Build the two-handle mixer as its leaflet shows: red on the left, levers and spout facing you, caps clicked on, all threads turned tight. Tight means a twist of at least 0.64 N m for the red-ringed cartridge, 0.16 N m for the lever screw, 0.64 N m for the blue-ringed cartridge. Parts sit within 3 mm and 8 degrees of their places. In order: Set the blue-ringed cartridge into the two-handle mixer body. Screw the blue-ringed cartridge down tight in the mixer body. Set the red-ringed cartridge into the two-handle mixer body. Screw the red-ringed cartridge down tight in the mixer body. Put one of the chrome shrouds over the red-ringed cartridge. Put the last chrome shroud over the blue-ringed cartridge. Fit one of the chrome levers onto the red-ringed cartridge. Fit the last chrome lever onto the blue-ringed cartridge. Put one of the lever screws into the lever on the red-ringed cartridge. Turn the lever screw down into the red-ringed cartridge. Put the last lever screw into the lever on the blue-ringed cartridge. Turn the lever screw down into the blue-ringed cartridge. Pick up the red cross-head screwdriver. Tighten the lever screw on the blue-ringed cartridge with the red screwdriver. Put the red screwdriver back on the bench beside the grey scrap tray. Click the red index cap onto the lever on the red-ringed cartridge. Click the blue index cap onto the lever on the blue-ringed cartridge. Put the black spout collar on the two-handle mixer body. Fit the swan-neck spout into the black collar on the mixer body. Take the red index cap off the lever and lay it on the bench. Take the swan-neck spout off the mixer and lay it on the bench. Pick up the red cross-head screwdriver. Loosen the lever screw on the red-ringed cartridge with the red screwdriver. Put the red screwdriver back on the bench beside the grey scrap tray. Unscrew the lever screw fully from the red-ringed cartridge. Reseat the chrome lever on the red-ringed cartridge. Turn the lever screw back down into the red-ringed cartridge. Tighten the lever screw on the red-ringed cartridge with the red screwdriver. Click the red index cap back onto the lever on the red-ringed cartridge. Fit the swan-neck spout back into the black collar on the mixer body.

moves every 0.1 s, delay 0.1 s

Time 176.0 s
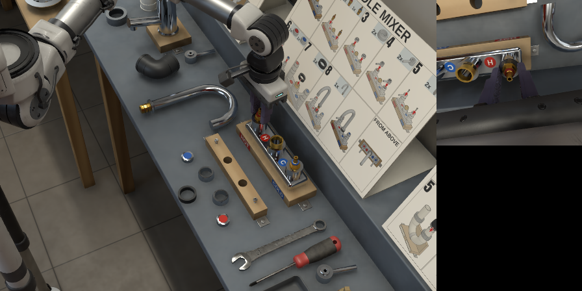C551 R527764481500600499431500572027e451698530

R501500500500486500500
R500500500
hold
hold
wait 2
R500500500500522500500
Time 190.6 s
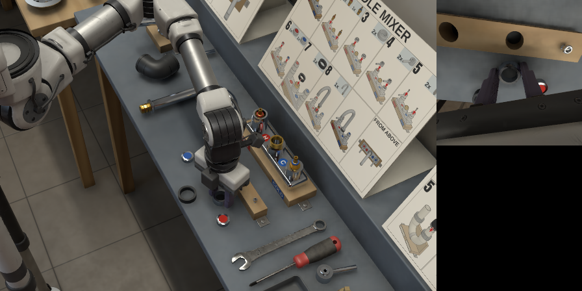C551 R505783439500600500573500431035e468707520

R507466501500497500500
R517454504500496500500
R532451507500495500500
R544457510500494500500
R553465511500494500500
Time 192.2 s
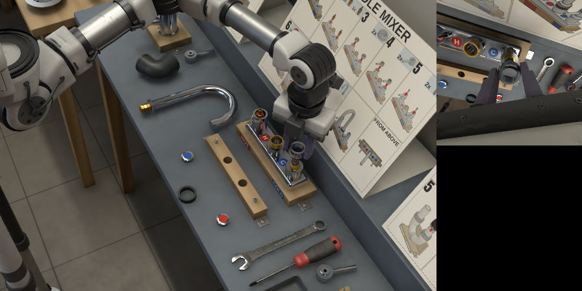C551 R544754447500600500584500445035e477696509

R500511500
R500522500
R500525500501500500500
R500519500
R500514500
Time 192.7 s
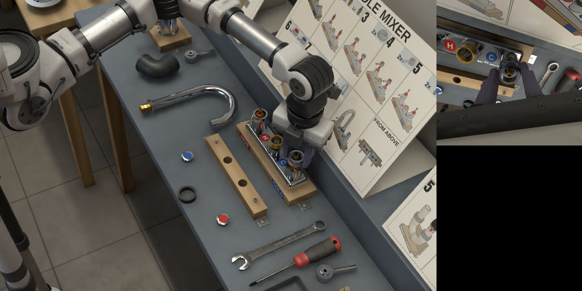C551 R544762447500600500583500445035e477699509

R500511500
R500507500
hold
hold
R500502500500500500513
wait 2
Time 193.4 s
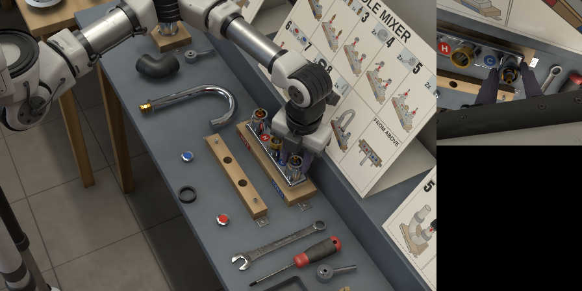C551 R544765447500600500584500445035e478701509

hold
hold
hold
R500492500500499500500
R500479500
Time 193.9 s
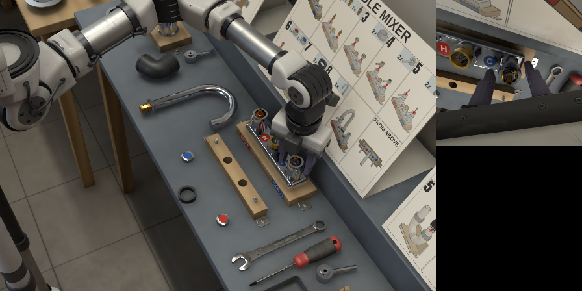C551 R544765447500600500584500445048e478702509

R495467508500491500500
R486461522500478500500
R477467538500468500497
R471482550500465500500
R467497557500465500500
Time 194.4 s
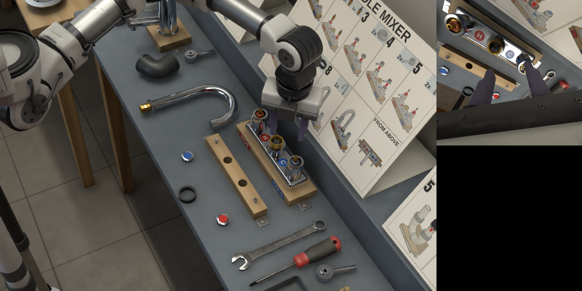C551 R538750458500600500597500476048e470693515

R466506558500465500500
R466510557500464501500
R467512557500464501500
R467513557500465500500e448503523
R467513557500465500500
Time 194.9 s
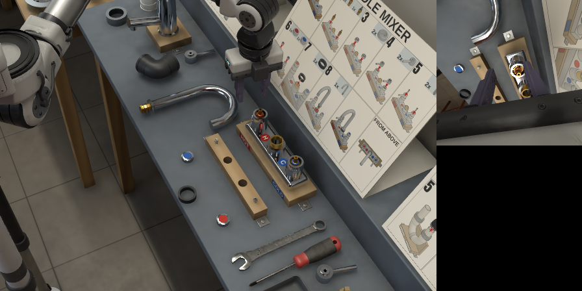C551 R521753488500600500592500539045e444690531

R467513557500465501500
R467513557501464501500
R467513557501464500500
R467512557500465500500
R467512557500465500500
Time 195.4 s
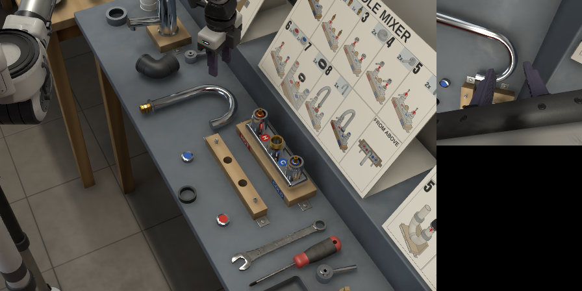C551 R504760518500600500550500587045e418691538

R468513556500465500500
R470512552501468500500
R474511545501472500500
R481511533500479500500
R489512518500486500500
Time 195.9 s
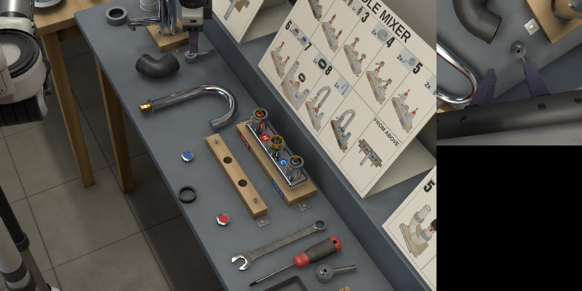C551 R489766545500600500495500600045e400692539

R496510507500493500500
R499505502
hold
hold
hold
R500510500501500501500
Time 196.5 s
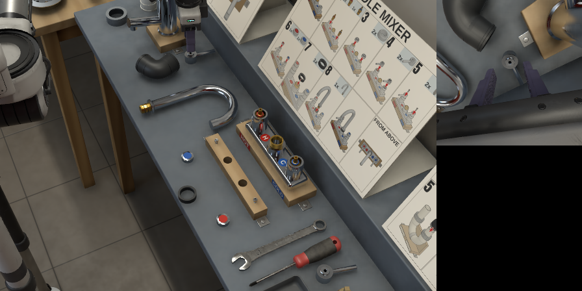C551 R487769548501600500486500599045e397694539

R501519501501499501500
R501522501
R501519500
R500517500
R500515500
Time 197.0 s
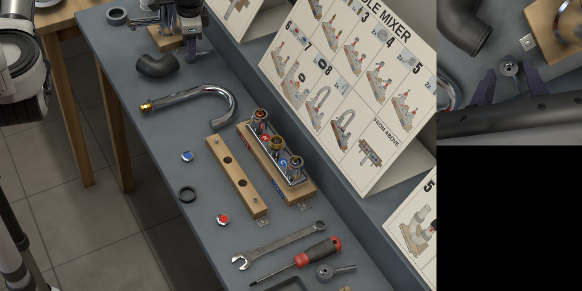C551 R487777548500600501486499599045e399698540

R500509500
hold
hold
R500500500500500500460
R500500501500500500460
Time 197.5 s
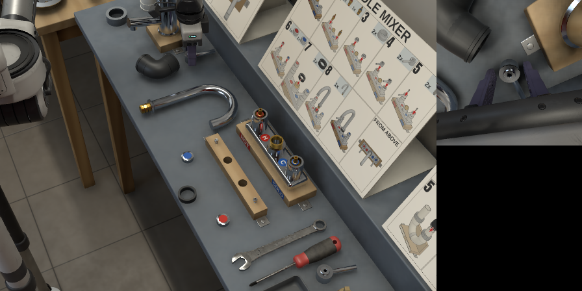C551 R487781548500600501486499599045e399700540

R500500500500500500460
R500500500500500500463
hold
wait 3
R496494498500501500500
R492486495500505500500
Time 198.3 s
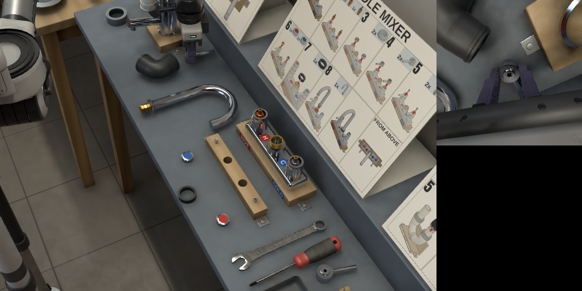C551 R487781548500600501486499599030e399700540

R486471488500521500500
R483460480499539500500
R489455471499549500500
R499458464499551501500
R512465458499552501500
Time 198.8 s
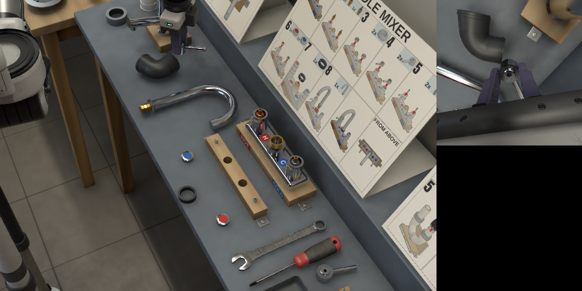C551 R481764538500600501540499591030e391692537

R522472455499552501500
R531480455499552500500
R536486456499552500500
R539490456499552500500
R540492457500551500500
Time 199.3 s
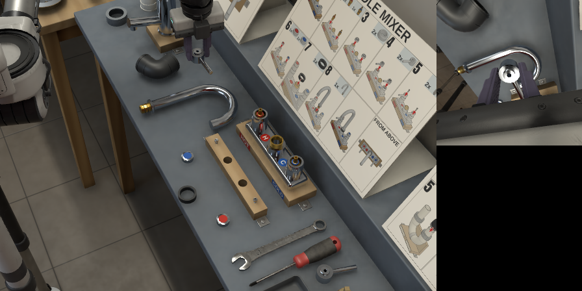C551 R495752516500600500598500522030e404690539

R540493458500551500500
R541494458500551500500
R541495457499551500500
R540496458499551500500
R536497462499547500500
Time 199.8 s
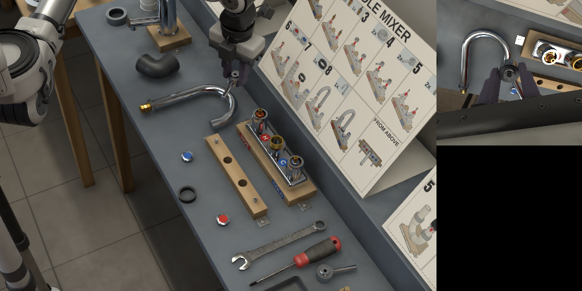C551 R516749493499600500576501435030e433694536

R531499467500540500500
R521505478500529499500
R512509488500518499500
R504507496500509500500
R501502499500503500500
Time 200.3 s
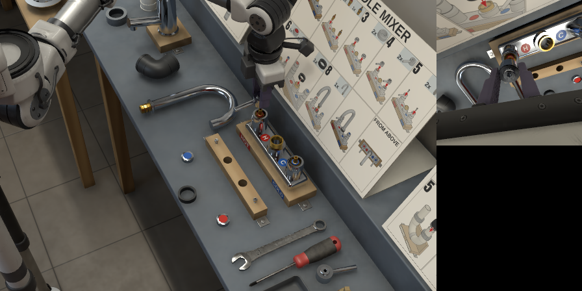C551 R527751481500600501531501405030e451698530

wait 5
R499499500
hold
hold
hold
R500507500
R501514500499501500500
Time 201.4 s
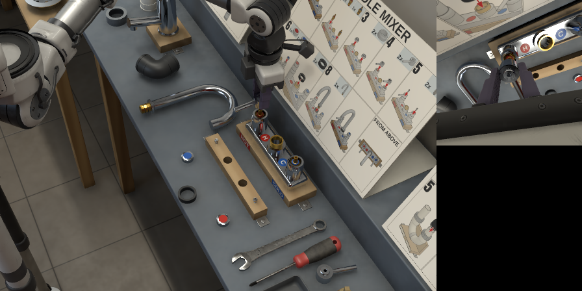C551 R527751481500600501530501405030e451698530

R501516500
R500512500
R500510500
R500508500
R500505500
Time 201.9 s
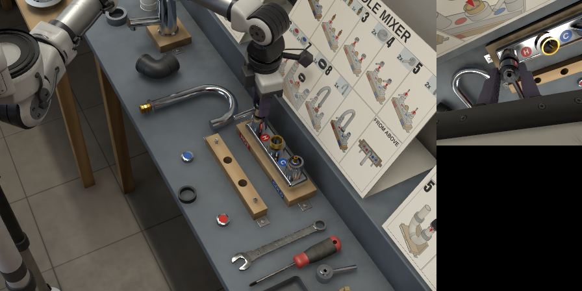C551 R527758481500600500529500404030e451702531

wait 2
R500504500
R500505500
R500507500
R500509500
R500510501
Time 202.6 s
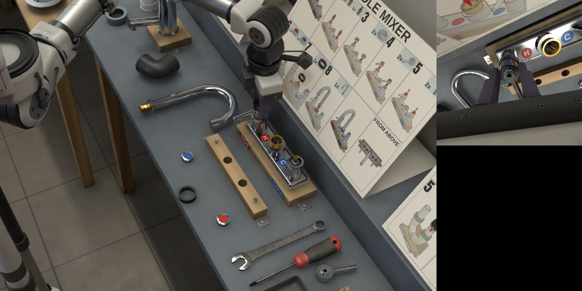C551 R527759481500600500529500404028e451702531

R500509501
R500509501
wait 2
R500506501
R500502501
R500500501
R500497500
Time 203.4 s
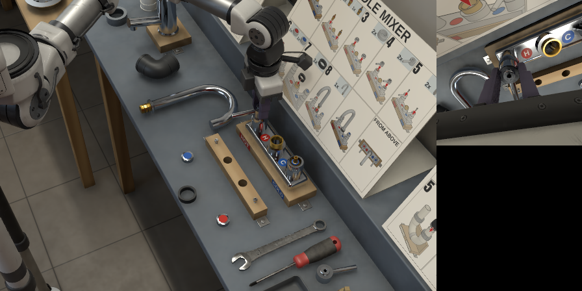C551 R527759481500600499529499404028e451703531

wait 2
R500499500
R500501500501500500513
hold
R500502500
hold
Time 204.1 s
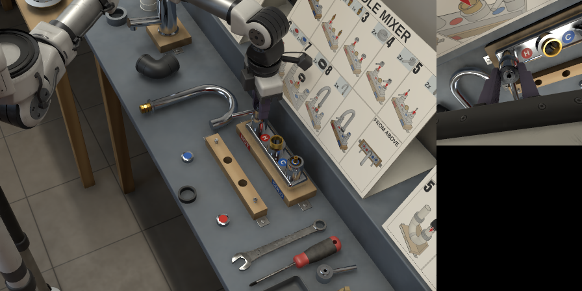C551 R527759481500600500529500404029e451702531

hold
hold
R500498500
R500489500500499500500
R501478497500495500500
R505468485500482500500
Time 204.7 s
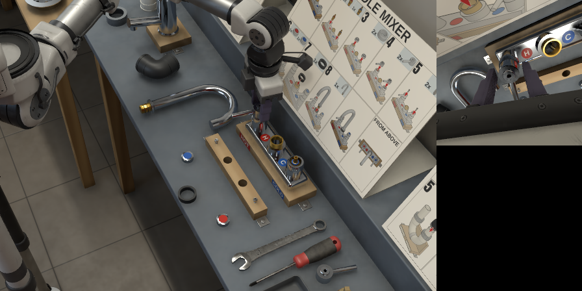C551 R527758481500600500529500404041e451702531

R510466469500468500496
R514478454500459500500
R517494445500457500500
R519507441500456500500
R520512441500456499500
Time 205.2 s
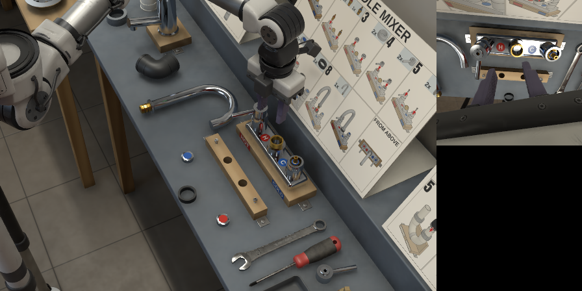C551 R533746463500600500575501434041e463692521

R519515442500456499500
R518517442500456499500
R519517442500456499500
R519517442500457499500
R519517442500457499500
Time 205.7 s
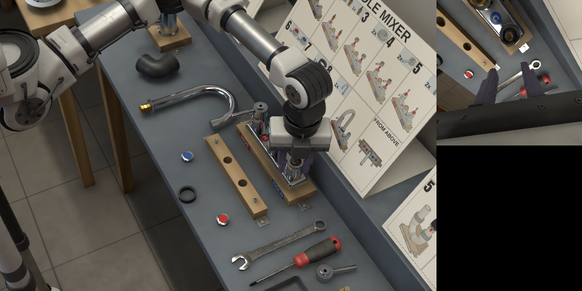C551 R542754433499600501600501507037e481690500

R518518442500456499500
R519518443499456499500
R518517445499458499500
R516515451500463499500
R513514460500469499500
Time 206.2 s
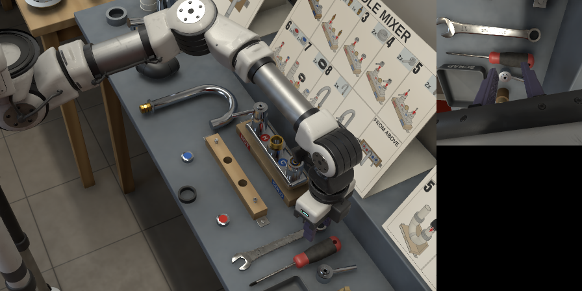C551 R551763403499600500567501575037e494694473

R509514475500479499500
R505514489500488500500
R502508497500495500500
hold
hold
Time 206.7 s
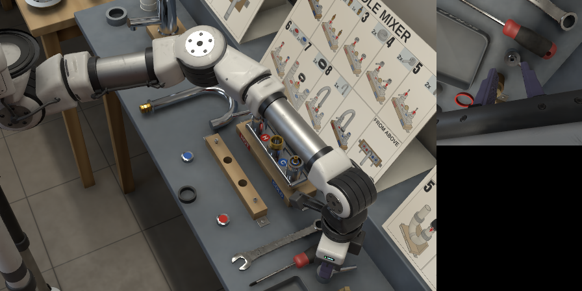C551 R555769391499600500538500593037e497699460

hold
R501510503500501499500
R502519505500502499500
R501522505
R501518502
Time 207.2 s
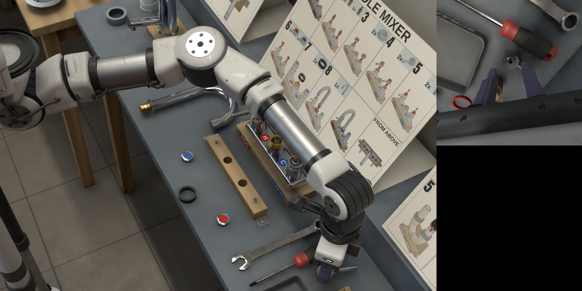C551 R556773392500600500539500592037e498700461

R500515501
R500514500
R500509500
hold
hold
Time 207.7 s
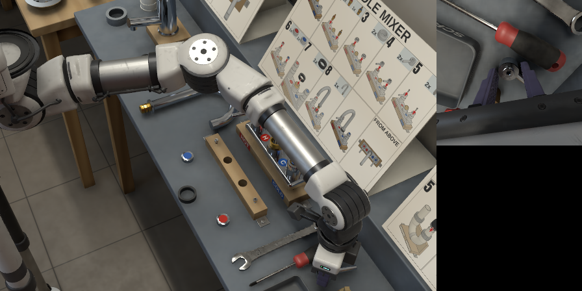C551 R556781393500600500540500592037e498704461

R500500500499500500462
R500500500
hold
hold
hold
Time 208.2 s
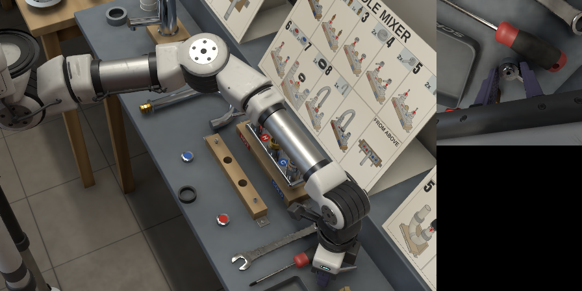C551 R556781393500600499540500592030e498704462

hold
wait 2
R500493500500502500500
R500483500500507500500
R499468501500524500500
R499456504500542500500
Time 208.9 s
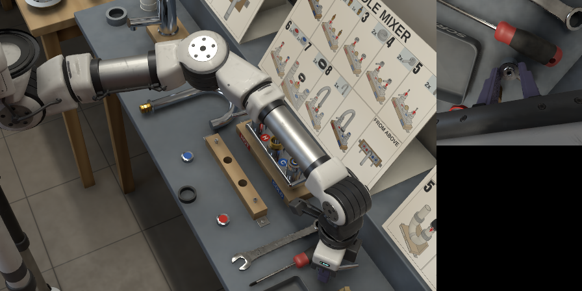C551 R556777393500600499547500588030e498703462

R498451509500552500500
R496453516500554500500
R494459525500554500500
R493466534500554500500
R491476541500554500500
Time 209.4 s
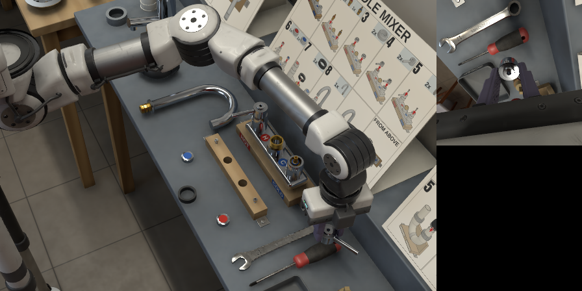C551 R554753401501600499599500516030e495694469

R490485545501554500500
R489494548501554500500
R489499549500554501500
R489502550500554501500
R490502549500554501500
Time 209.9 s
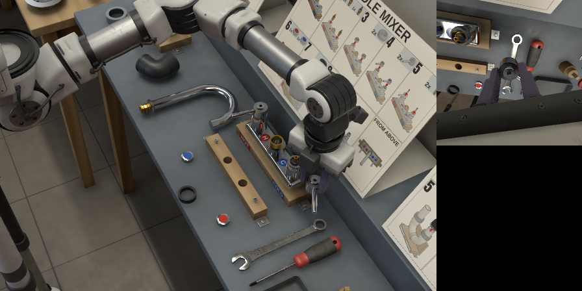C551 R549748425500600499569499427030e488693490

R490503547501553500500
R491503544500549500500
R493506533500538500500e484504523
R496507520500525500500e490504514
R498505508501513500500
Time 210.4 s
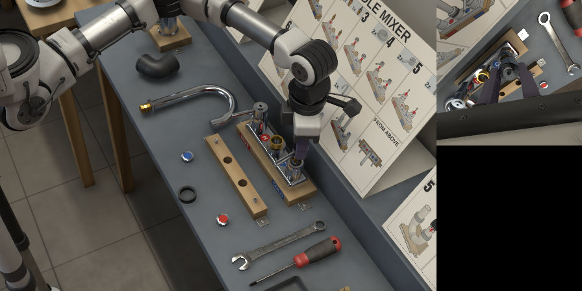C551 R545750446500600499494499400030e478697508

hold
hold
R500499500
R500500500
R499507499500501500500
R499514498
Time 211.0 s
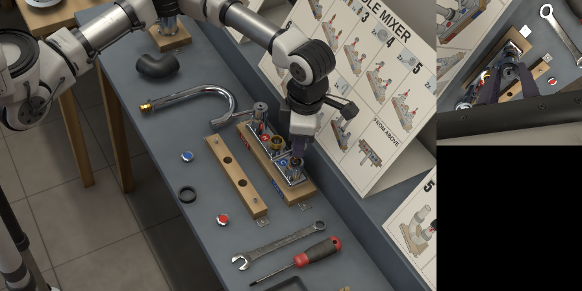C551 R544751448501600500487500401030e477698509

R499515499500501501500
R500512500
R501511500
R501509500
R501505500
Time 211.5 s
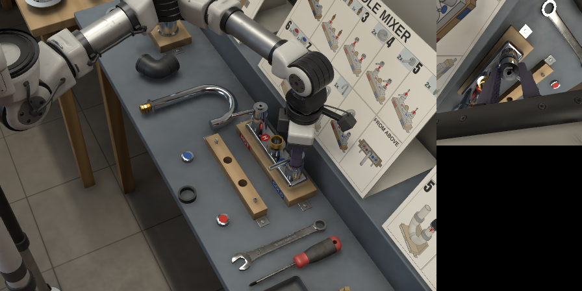C551 R544758447499600500486500401030e478701509

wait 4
R501507500
R501509500
R501510500
R501511500500500500500
hold
